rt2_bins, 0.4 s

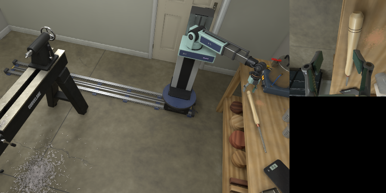R 455 518 111, 22 4 -97, -19 98 -1, 67. Base. Camera 1782 -91 1381, -61 -13 -78, -26 96 5

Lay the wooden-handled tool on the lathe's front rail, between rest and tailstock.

0 118 144 118 128 128 128 77 128 128 128
